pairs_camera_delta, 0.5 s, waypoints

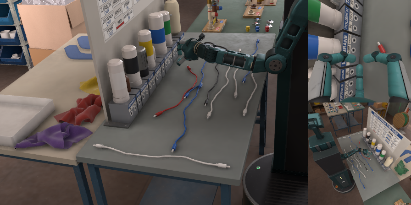R 130 -216 1885, -40 24 88, 40 91 -7, 21, tips 0 -19 137, 16 9 136, -16 9 136. Base. Camera 850, -12 -86 -50

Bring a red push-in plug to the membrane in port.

position x=+23 y=+24 z=-19 rotation rx=-12.5 ry=+19.4 rz=-0.8 grip=-1 thumb thumb_x=+0 thumb_y=+0 thumb_z=+0 index index_x=+0 index_y=+0 index_z=+0 middle middle_x=+0 middle_y=+0 middle_z=+0 | base forward=+0 left=+0 turn_left=+0.0
